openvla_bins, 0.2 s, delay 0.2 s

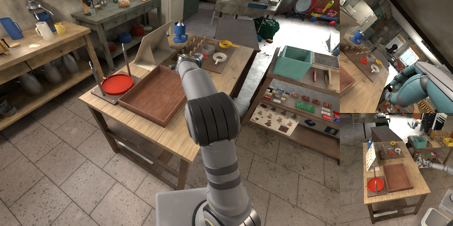R 134 -218 744, 24 27 93, 42 -89 15, 15, tips 13 25 105, 18 54 105, 4 53 105. Base. Head -6 49. Camera 741, 0 -66 -75

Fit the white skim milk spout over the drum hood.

128 128 128 128 128 128 49 128 128 128 128 128 128 128 128 128 128 117 131 128 128
